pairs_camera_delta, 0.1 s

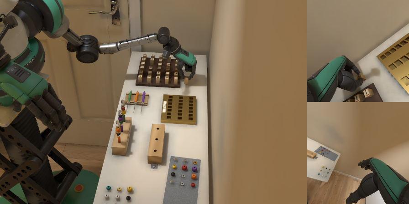R -253 25 812, 0 75 67, 95 21 -23, 96, tips 15 -12 123, 21 106 124, 4 106 125, -13 107 122, -28 104 102. L 147 -112 1608, 1 75 67, -99 -7 9, 2, tips 15 -34 124, 16 -60 125, 7 -44 68, -9 -40 61, -21 -40 55. Base. Camera 1036, 0 -75 -66

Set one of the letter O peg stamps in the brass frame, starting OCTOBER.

R: thumb thumb_x=+0 thumb_y=+0 thumb_z=+0 | L: position x=+1 y=-20 z=-25 grip=-2 thumb thumb_x=+1 thumb_y=-14 thumb_z=-5 index index_x=+2 index_y=+13 index_z=-5 middle middle_x=+0 middle_y=+0 middle_z=-2 ring ring_x=-1 ring_y=+0 ring_z=-2 little little_x=+0 little_y=+0 little_z=-1 | base forward=+0 left=+0 turn_left=+0.0
